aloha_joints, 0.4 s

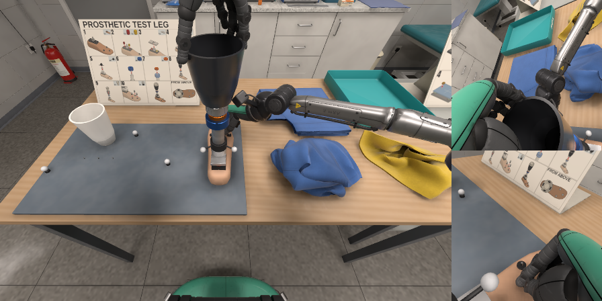R joints 86 38 -93 92 -93 34 -148, 542 18 860, -22 42 -88, 87 49 2, 0, tips 9 51 121, 18 48 125, 6 44 73, -10 41 66, -22 39 59. L joints 114 39 -73 105 101 -78 14, 450 17 1152, 0 2 -100, -55 83 2, 92, tips 15 8 124, 21 -98 125, 4 -99 125, -12 -94 122, -28 -95 107. Torso joints 223. Base. Head 0 42. Camera 145 0 1268, 64 0 -77, 0 -100 0
[1.993, 0.684, -1.267, 1.825, 1.761, -1.355, 0.243, 0.95, 0.015, 0.008, 0.124, 0.021, -0.098, 0.125, 0.004, -0.099, 0.125, -0.012, -0.094, 0.122, -0.028, -0.095, 0.107, 1.509, 0.658, -1.628, 1.610, -1.630, 0.590, -2.589, 0.00, 0.009, 0.051, 0.121, 0.018, 0.048, 0.125, 0.006, 0.044, 0.073, -0.010, 0.041, 0.066, -0.022, 0.039, 0.059, 0.223, 0.000, 0.000, 0.000, 0.000, 0.732]

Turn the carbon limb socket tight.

[1.864, 0.531, -1.145, 1.496, 2.098, -1.578, -0.656, 0.80, 0.015, 0.007, 0.124, 0.021, -0.097, 0.125, 0.004, -0.098, 0.125, -0.012, -0.093, 0.122, -0.028, -0.094, 0.107, 1.502, 0.653, -1.637, 1.600, -1.633, 0.593, -2.592, 0.00, 0.015, 0.043, 0.124, 0.017, 0.050, 0.126, 0.006, 0.044, 0.074, -0.010, 0.041, 0.066, -0.021, 0.039, 0.059, 0.220, 0.000, 0.000, 0.000, 0.000, 0.732]
